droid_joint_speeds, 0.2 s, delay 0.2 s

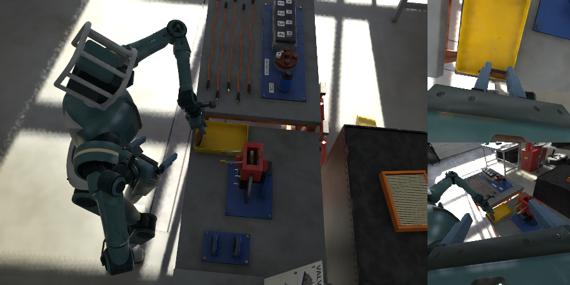R joints 45 69 35 131 -52 88 11, 250 -244 568, 56 76 -34, 82 -57 8, 110. L joints 89 44 -111 125 -125 69 83, 410 143 121, 35 -4 -94, -12 -99 0, 29. Torso joints 406. Base. Camera 346 -984 1742, 5 54 -84, 100 -2 5

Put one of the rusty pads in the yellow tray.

[0.00, 0.01, -0.03, 0.00, -0.01, -0.02, -0.01, 0.00, -0.14, -0.19, 0.03, -0.54, 0.06, -0.22, -0.26, 1.00, -0.001, 0.000, 0.000, 0.00]
